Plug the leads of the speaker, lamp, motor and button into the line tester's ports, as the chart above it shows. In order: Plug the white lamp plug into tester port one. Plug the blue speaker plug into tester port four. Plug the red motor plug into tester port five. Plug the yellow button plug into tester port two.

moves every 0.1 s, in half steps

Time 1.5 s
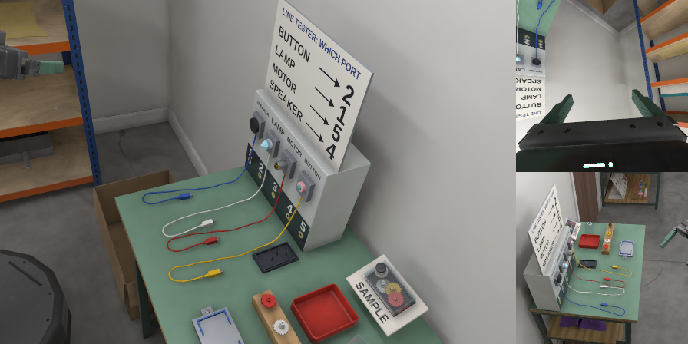C544 R407621430525547585404498529110e324553431

R500500502
B503496500
B510485500
R502500502 B517473500
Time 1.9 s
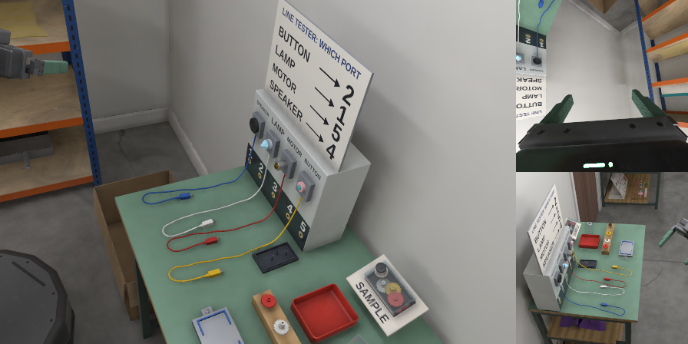C544 R409621430525546585404499529110e327553431

B521467500
B518472500
B510484500
hold
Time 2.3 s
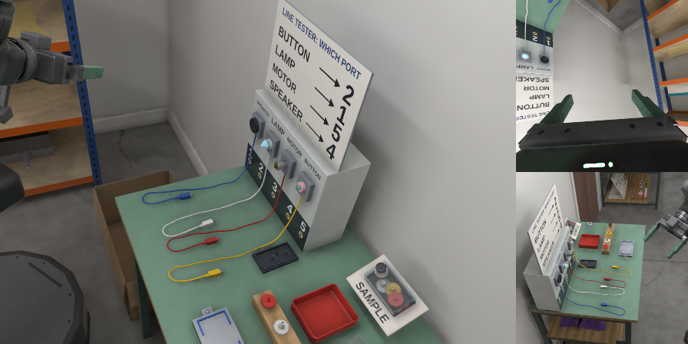C544 R425622431525547585404498529110e340553432

hold
hold
hold
hold
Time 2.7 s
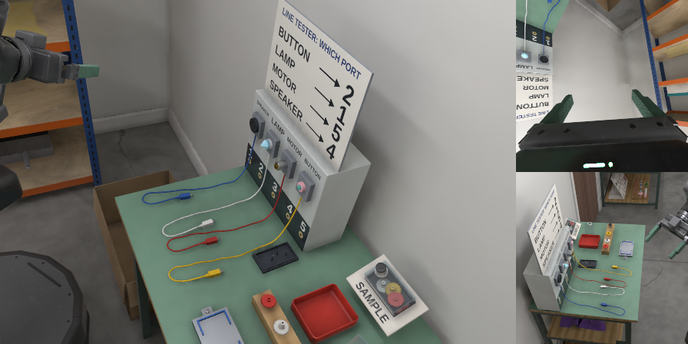C544 R423621430525547585404498529110e340553432

hold
hold
R504506502497496496500
R510514501493492491500
R520528501488484484500
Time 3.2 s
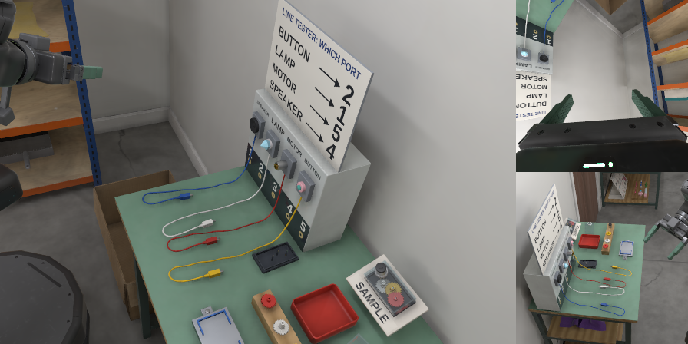C544 R424623430524548585404502526110e341553431

R528540500481476477500
R538550499475468471500
R543558497472464466500
R547562498470462464500
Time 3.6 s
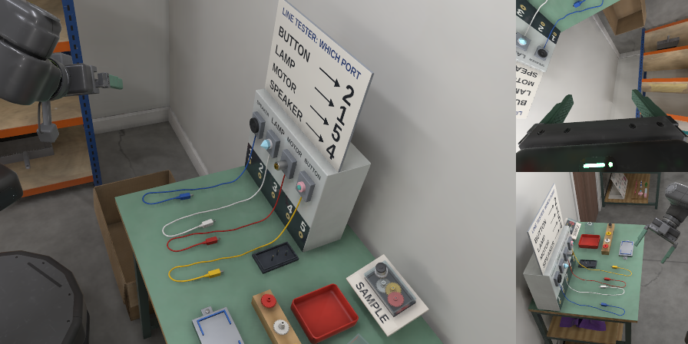C544 R433635429515559579404528498110e352554427

R547564498468462464500
R547562496468464464500
R547562496470464464460
R547562496470462464460
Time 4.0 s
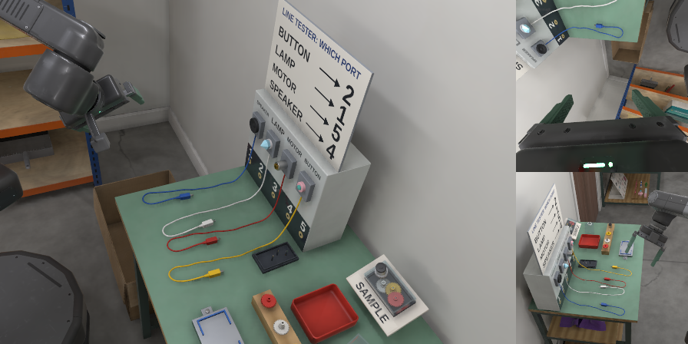C544 R444649428512572568420547464110e363557425

R549562496470462462460
R549560494470462462500
R549560494468464464500
R551560494468464464460
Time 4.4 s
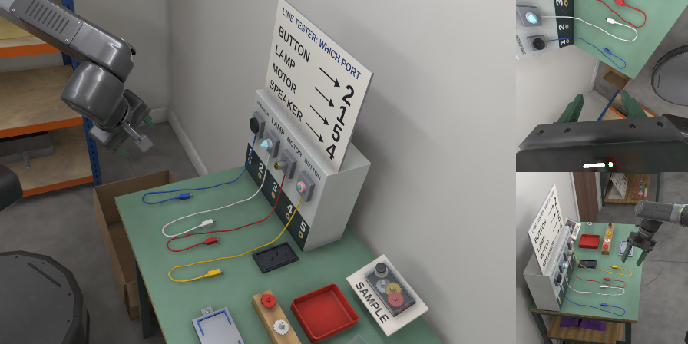C544 R455662427516582554449554433060e373560425

R551560496470462462460
R551558494470462462500
R551558494470464464500
R551558494470464464500
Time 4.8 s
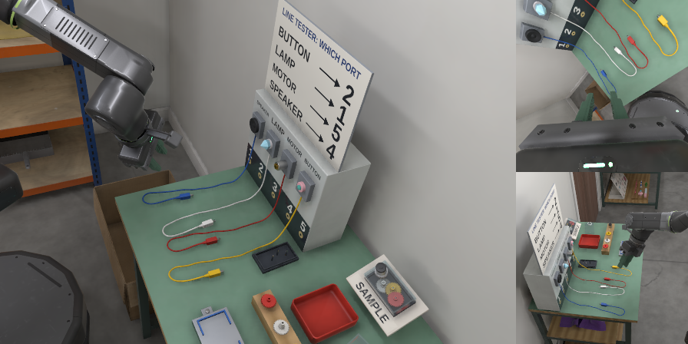C544 R467675425525587542485546412030e382564426

R551558494469462462500
R551558494470462462500
R553558497470464462500
R553564499470464462500
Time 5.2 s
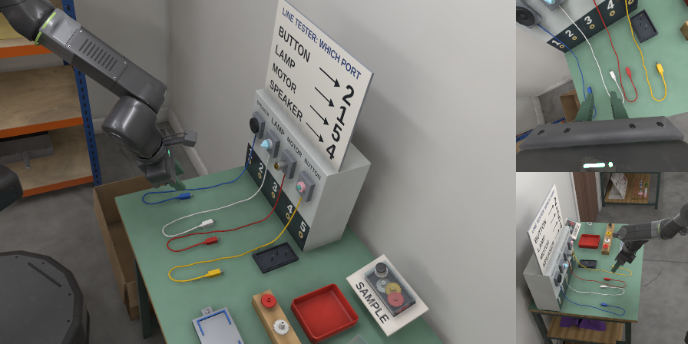C544 R479688424539587531522524405030e392569427

R548568502472466464500
R540570505475472471500
R527564507483478478500
R515548508490486485500
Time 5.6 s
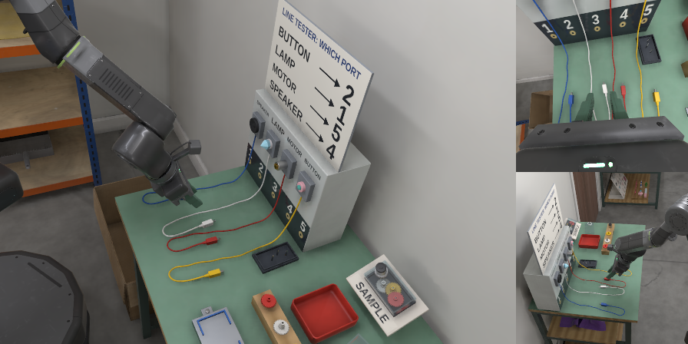C544 R486703426549583527543503410030e403577428

R508528503493494491500
R504512502497498496500
hold
hold
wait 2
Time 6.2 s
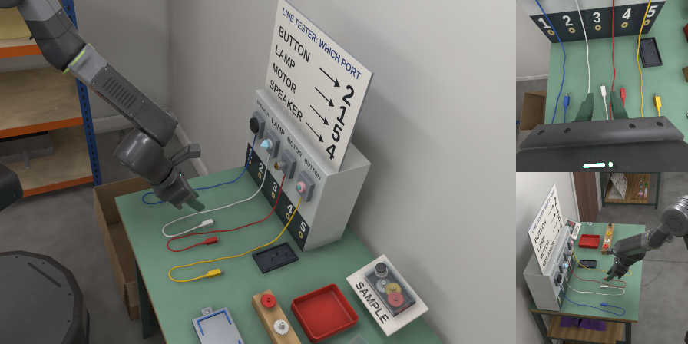C544 R487705426551582526545500411030e406579427

hold
R496496501
hold
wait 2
R502510502500498502496
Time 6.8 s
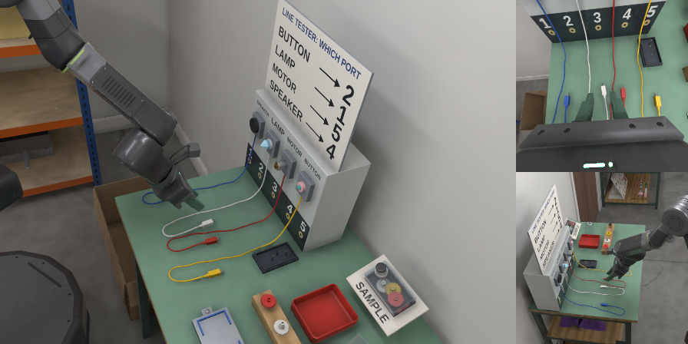C544 R487705426551582526545500411030e406579428

R506522503498498504500
R513542506497496506500
R517554508495494505500
R519562508495494507500
